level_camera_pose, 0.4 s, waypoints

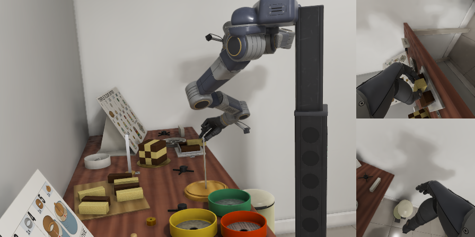R 217 169 1928, -13 99 -1, 7 2 100, 96, tips 15 -12 123, 21 106 124, 4 106 125, -13 107 122, -28 104 102. L 88 461 1729, -76 63 -18, 22 -2 -98, 23, tips 14 -27 124, 24 -65 125, 6 -66 125, -10 -42 59, -22 -40 54. Base. Camera 515, -1 20 98, 100 7 0
R554542732487599499507502600096t500500500i500500500m500500500r500500500l500500500 L522615682424563482522498402023t500500500i500500500m500500500r500500500l500500500 B500500500

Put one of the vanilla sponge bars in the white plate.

R554542732487599499507501600096 L522619682424563482522498402009t501496499i500503499m500501500
